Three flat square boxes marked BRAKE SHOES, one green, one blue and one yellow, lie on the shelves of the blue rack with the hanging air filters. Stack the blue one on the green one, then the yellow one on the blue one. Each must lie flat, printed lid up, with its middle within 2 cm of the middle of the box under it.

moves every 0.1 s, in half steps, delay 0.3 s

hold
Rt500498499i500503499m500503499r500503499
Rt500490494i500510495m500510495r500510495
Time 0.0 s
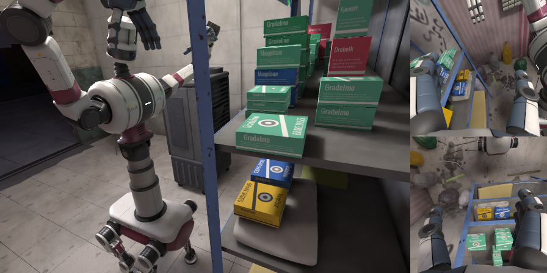C523 R450496412500600500546500589126t500425645i523574647m500574647r477574647e380476413 L491498510473525407417542536126t500576645i523426647m500426647r477426647e483533622

Rt500481487i500520489m500520489r500520489
Rt500476482i500522486m500522486r500522486
Rt500480484i500519486m500519486r500519486
hold
Rt500494494
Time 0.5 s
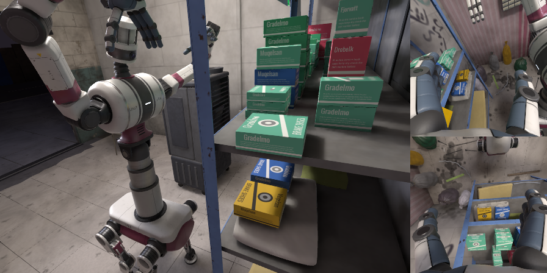C523 R450496412500600500546500589126t500414638i523587640m500587640r477587640e380476413 L491498510473525407417542536126t500576645i523426647m500426647r477426647e483533622

hold
Rt500501501i500499501m500499501r500499501
R508516503502490501500t500509508i500490506m500490506r500490506
R519538505503476503500t500511510i500487508m500487508r500487508
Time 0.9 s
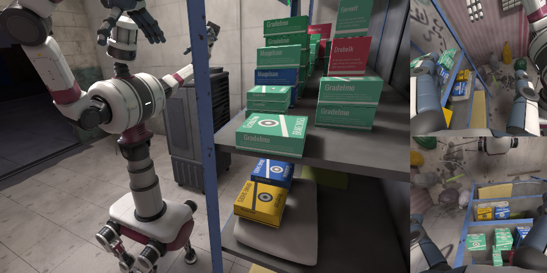C523 R450496412500600500546500589126t500398625i523601629m500601629r477601629e380476413 L491498510473525407417542536126t500576645i523426647m500426647r477426647e483533622

R534564506504460506500t500503503i500501500m500501500r500501500
R543582510504448508500t500506504i500498501m500498501r500498501
R548594513503438510500t500504503i500498501m500498501r500498501
R550600514501432513500t500504504i500497501m500497501r500497501
R550602514498426516500i500497501m500497501r500497501
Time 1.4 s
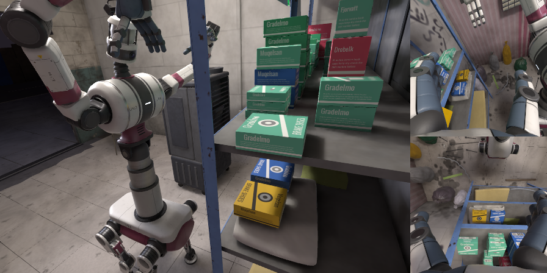C523 R454503413498600501531499595126t500405632i523593635m500593635r477593635e383478410 L491498510473525407417542536126t500576645i523426647m500426647r477426647e483533622

R552602515495420519500t500502501i500496502m500496502r500496502
R552598515492416523500t500502501i500497502m500497502r500497502
R553594513488416526500
R553590511484414526500
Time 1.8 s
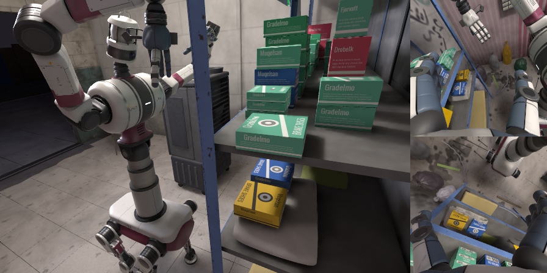C523 R464524416487599498483499599126t500409635i523591636m500591636r477591636e394483405 L491498510473525407417542536126t500576645i523426647m500426647r477426647e483533622

R555586512482414525500e578522537
R557584513479414522500e569518544
R562582512476414519500e562520540
R564580511474414514500e554524533
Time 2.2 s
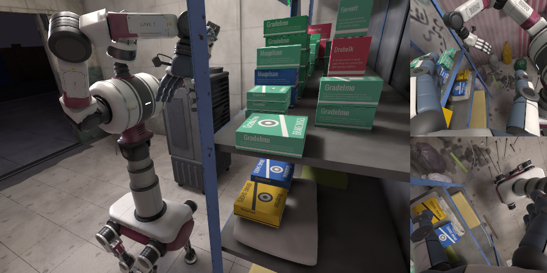C523 R474544418476595479429498571126t500410636i523588637m500588637r477588637e412489408 L491498510473525407417542536126t500576645i523426647m500426647r477426647e483533622

R569580510471414509500e547524528
R573582510471416502500
R578580509473420499500
R579578510474426495500
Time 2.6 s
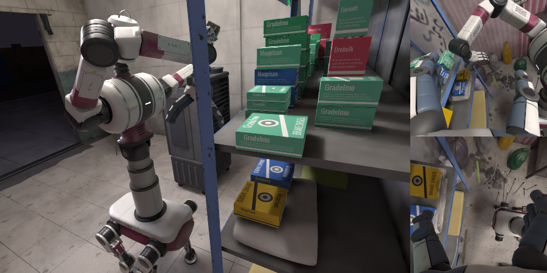C523 R486559420482587453403493524126t500411636i523588637m500588637r477588637e426494416 L491498510473525407417542536126t500576645i523426647m500426647r477426647e483533622

R581576511476432489500e534530512
R581572511480440486500e535536509
R584570510482448485500e538542512
R582562509484460486500e541548517
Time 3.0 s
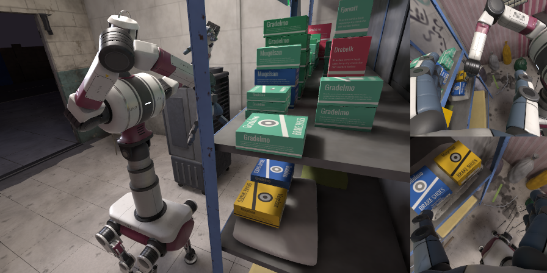C523 R504578422518573434408488462126t500411636i523588638m500588638r477588638e435499421 L491498510473525407417542536126t500576645i523426647m500426647r477426647e483533622

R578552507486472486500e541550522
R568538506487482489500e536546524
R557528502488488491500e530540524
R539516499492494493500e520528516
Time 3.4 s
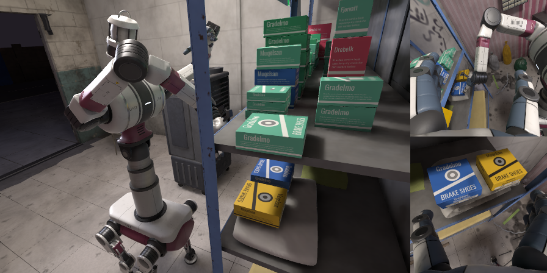C523 R522593425548561437427488433126t500411636i523588638m500588638r477588638e443508424 L491498510473525407417542536126t500576645i523426647m500426647r477426647e483533622

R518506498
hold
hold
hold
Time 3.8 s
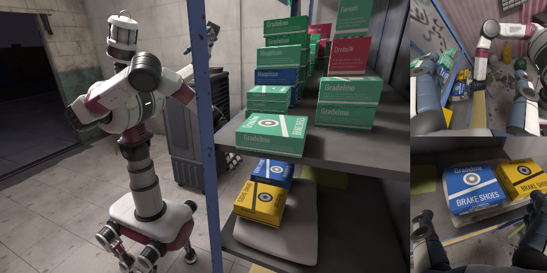C523 R534599426557553438434485427126t500411636i523588638m500588638r477588638e449517429 L491498510473525407417542536126t500576645i523426647m500426647r477426647e483533622

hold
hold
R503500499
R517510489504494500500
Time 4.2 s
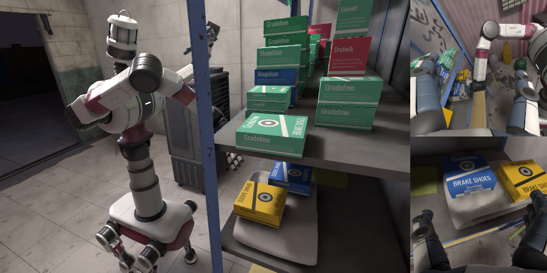C523 R534599426558552437433486427126t500411636i523588638m500588638r477588638e450517429 L491498510473525407417542536126t500576645i523426647m500426647r477426647e483533622

R534520476509490499500
R552524464511490498500e503530469
R562522459512492496500e508542471
R564516460508498496500e516548487
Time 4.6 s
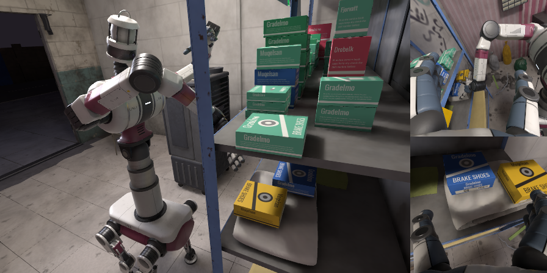C523 R536600425559553439435487426126t500411636i523588638m500588638r477588638e450518428 L491498510473525407417542536126t500576645i523426647m500426647r477426647e483533622

R559512462503504499500e520550503
R550508467497508501500e521552512
R543508471494508504500e521548523
R531506479494504504500e518536521
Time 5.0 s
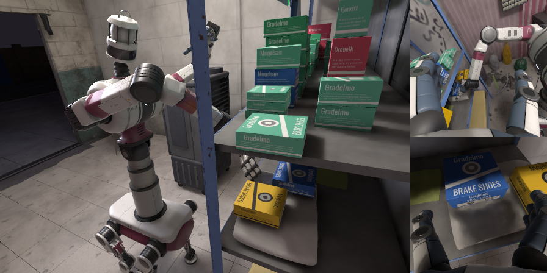C523 R548604417562556446438493422126t500411636i523588638m500588638r477588638e452526424 L491498509473525407417542536126t500576645i523426647m500426647r477426647e483533622

R521504489495502502500e512528515
R512504491496502500500e508516514
R509504493497502501500e506508517
R508500496497500501500e502498524
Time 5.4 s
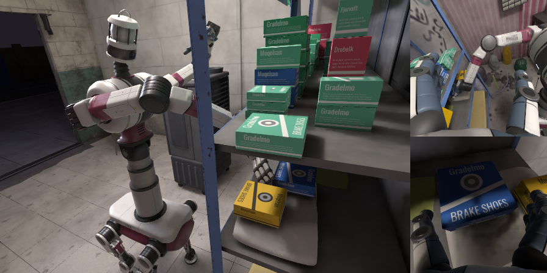C523 R557606411558556441434490425126t500411636i523588638m500588638r477588638e455535427 L491498509473525407417542536126t500576645i523426647m500426647r477426647e483532622

R505500498e506496525
R503500499e504494529
R503500497e507494526
R503500499e504492525
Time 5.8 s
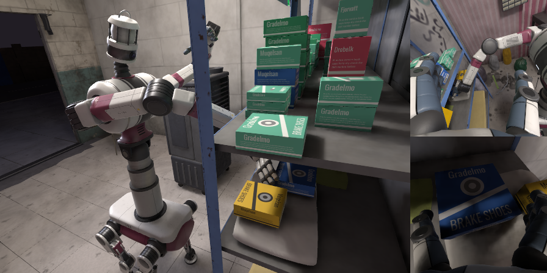C523 R559607409557555439434487426126t500411636i523588638m500588638r477588638e457538431 L491498510473525407417542536126t500576645i523426647m500426647r477426647e483533622

Re504498512
R499502502499500502500
hold
hold
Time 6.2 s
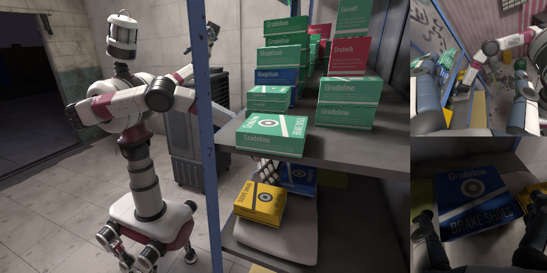C523 R560607409557555439434487426126t500411636i523588638m500588638r477588638e458536436 L491498509472525407417542536126t500576645i523426647m500426647r477426647e483532622

hold
hold
hold
hold
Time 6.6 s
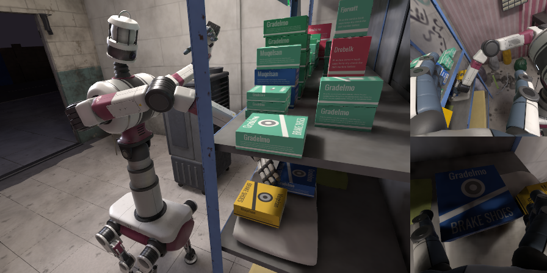C523 R560607409557555439434486426126t500411636i523588638m500588638r477588638e458536436 L491498510473525407417542536126t500576645i523426647m500426647r477426647e484533621

hold
Rt500504503i500496503m500496503r500496503
Rt500512508i500489508m500489508r500489508
Rt500512508i500488508m500488508r500488508
Rt500513506i500487506m500487506r500487506
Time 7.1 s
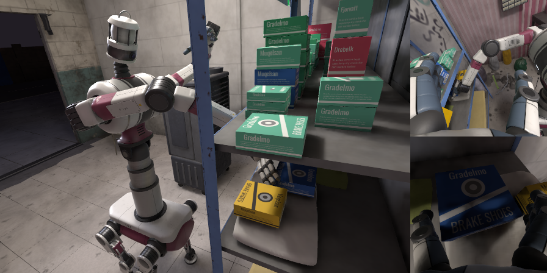C523 R560607409557555439434486426126t500411636i523588638m500588638r477588638e458536436 L491498510473525407417542536126t500576645i523426647m500426647r477426647e484533621

Rt500501500i500486503m500493502r500486503
Rt500497498i500488501m500499500r500499500
Ri500487500m500502499r500503499
Rt500503502i500500501m500494503r500495502
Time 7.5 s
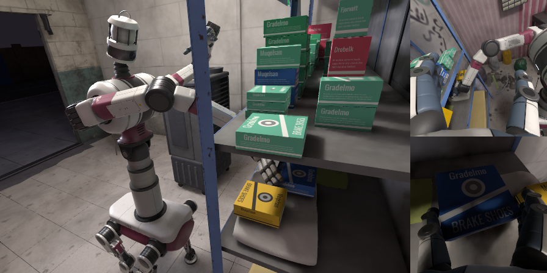C523 R560607409557555439434486426126t500421643i523576645m500579644r477577645e458536436 L491498510473525407417542536126t500576645i523426647m500426647r477426647e484533621

Rt500513505i500498502m500487504r500487504
Rt500524509i500493503m500481506r500481505
Rt500525507i500489502m500482504r500482504
Rt500525507i500488501m500480503r500479503
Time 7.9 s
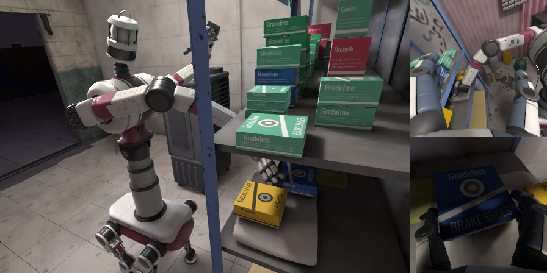C523 R560607409557555439434486426126t500419642i523562647m500577645r477575645e458536436 L491498510473525407417542536126t500576645i523426647m500426647r477426647e484533621

Rm500480503r500479503
Rr500479503
hold
hold
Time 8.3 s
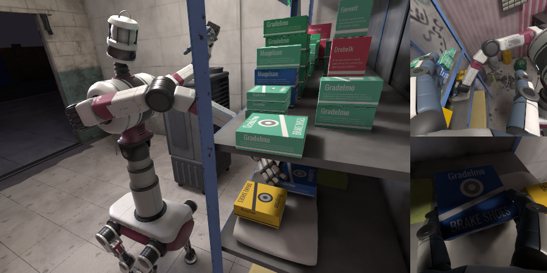C523 R560607409557555439434486426126t500427645i523554649m500571646r477571646e458536436 L491498510473525407417542536126t500576645i523426647m500426647r477426647e484533621

hold
hold
R500498500t500521505m500481504r500478504
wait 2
R495496502
R487492506
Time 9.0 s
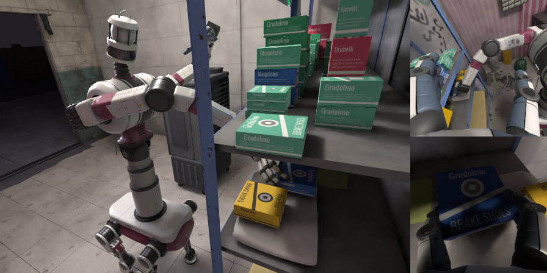C523 R560607409557555439434486426125t500427645i523550649m500570645r477570645e458536436 L491498510473525407417542536126t500576645i523426647m500426647r477426647e484533621

R476490513
R469494516
R474502514
R484506509t500520506e498492495
R492506505
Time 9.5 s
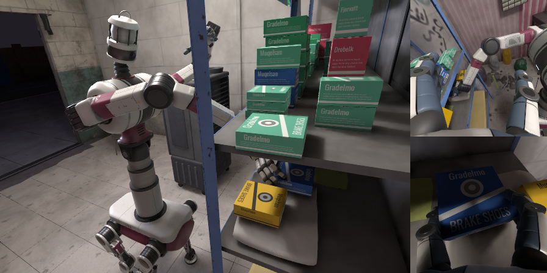C523 R557606411557555439434486426125t500427645i523550649m500570645r477570645e457532436 L491498509472525407417542536126t500576645i523426647m500426647r477426647e484533621

hold
hold
hold
hold
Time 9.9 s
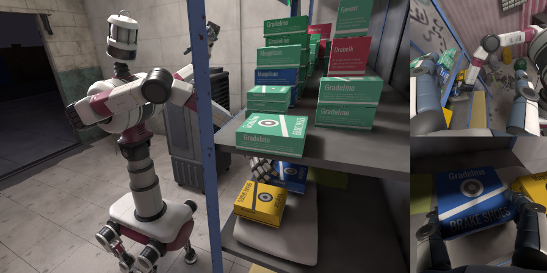C523 R553606413557555439434486426125t500427645i523550649m500570645r477569645e456529436 L491498509472525407417542536126t500576645i523426647m500426647r477426647e483532622

Rt500510504m500491503r500489503
Rt500499500m500500501r500500501
Rt500499500i500502500m500501500r500501500
R501502498t500498500i500503500m500501500r500502500
Rt500498499i500505500m500502500r500502500
Rt500494497i500515500m500505499r500505499
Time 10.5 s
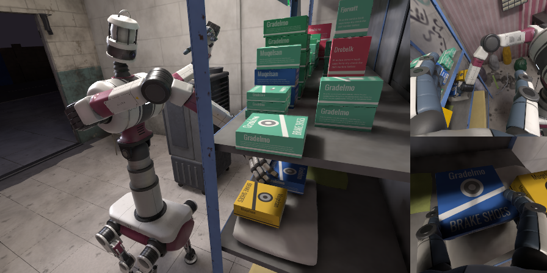C523 R553606413557555439434486426126t500425645i523550649m500571645r477571645e456529436 L491498510473525407417542536126t500576645i523426647m500426647r477426647e483533622

Rt500485490i500529492m500514493r500514493
Rt500482488i500527491m500514493
Rt500490493i500518492m500508496r500508496
Rt500500499i500509495m500501499r500502499
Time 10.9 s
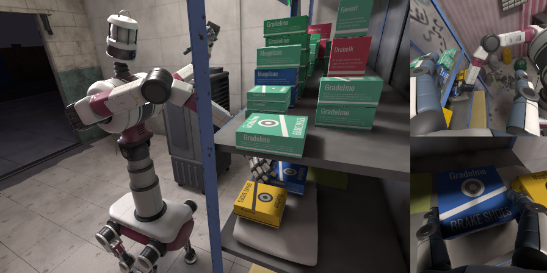C523 R553607413557555439434486426126t500421643i523557650m500576644r477576644e456529436 L491498510473525407417542536126t500576645i523426647m500426647r477426647e483533622

Rt500504502
hold
Rt500502502i500501499r500499500
hold
